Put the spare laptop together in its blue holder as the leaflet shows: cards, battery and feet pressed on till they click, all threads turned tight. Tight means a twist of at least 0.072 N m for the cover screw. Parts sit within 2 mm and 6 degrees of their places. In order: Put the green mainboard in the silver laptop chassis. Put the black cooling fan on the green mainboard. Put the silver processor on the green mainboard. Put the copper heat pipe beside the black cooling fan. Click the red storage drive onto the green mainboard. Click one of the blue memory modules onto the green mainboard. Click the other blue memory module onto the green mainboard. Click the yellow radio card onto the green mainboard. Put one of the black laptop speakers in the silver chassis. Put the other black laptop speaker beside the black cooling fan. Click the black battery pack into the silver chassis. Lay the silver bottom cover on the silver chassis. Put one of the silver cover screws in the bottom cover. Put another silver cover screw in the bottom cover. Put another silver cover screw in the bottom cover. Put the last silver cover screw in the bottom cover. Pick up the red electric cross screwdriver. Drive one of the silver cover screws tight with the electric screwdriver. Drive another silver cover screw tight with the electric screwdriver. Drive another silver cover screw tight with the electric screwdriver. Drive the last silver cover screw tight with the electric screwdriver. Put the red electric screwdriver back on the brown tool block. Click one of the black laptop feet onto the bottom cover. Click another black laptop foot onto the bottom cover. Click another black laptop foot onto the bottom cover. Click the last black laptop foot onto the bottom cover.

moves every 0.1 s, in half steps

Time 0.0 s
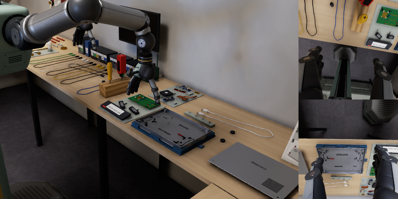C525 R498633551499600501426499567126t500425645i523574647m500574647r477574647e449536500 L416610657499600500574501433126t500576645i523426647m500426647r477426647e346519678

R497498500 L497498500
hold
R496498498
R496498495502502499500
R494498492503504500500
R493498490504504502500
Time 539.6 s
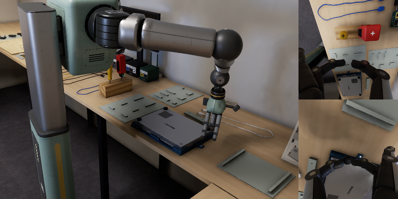C525 R571665541501600500460500408016t500481629i523594637m500514630r477597634e558558477 L456622661500600500586500551012t500516629i523397629m500486630r477397629e387537677

R401496457e490500453
R403502457
R403510457
R405516459
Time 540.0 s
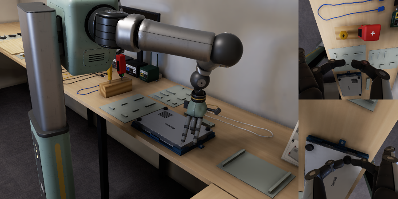C525 R549666531500600500460500408016t500481629i523594637m500514630r477597634e555559467 L456622661499600500586501551012t500516629i523397629m500486630r477397629e387537677

R423516467
R448514477
R470508487
hold
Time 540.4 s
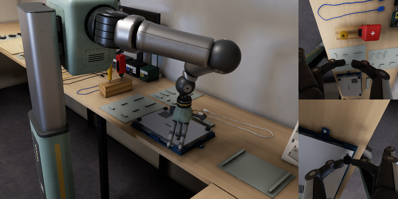C525 R537669526500600500460500408016t500481629i523594637m500514630r477597634e554562464 L456622661499600500586500551012t500516629i523397629m500486630r477397629e387537677

hold
R499498498
hold
hold
hold
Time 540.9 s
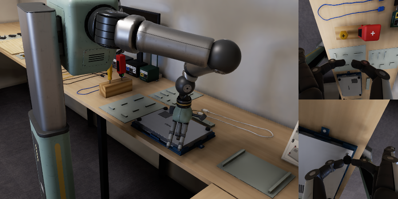C525 R537669526500600500460500408016t500481629i523594637m500514630r477597634e554562464 L456622661499600500586501551012t500516629i523397629m500486630r477397629e387537677

R500512500
R501524502i500505496
R500522500m500499500
R499512498r500502498
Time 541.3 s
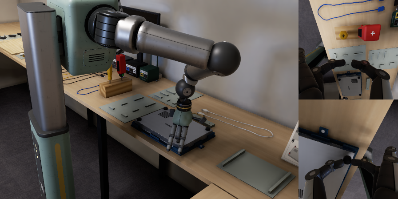C525 R537673527500600500460500408016t500481629i523596635m500514631r477597634e554564465 L456622661499600500586501551012t500516629i523397629m500486630r477397629e387537677

R499508498502500499500e502498506
R499508498i500503497e502498506
R499504498i500503497e499504506
Rr500504497
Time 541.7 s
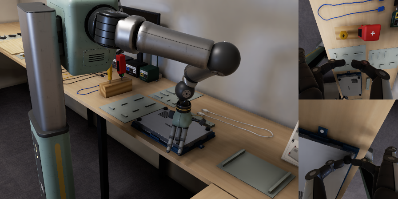C525 R537674527500600500460500408016t500481629i523595635m500514631r477596635e554564465 L456622661499600500586500551012t500516629i523397629m500486630r477397629e387537677

hold
Ri500505496
hold
hold
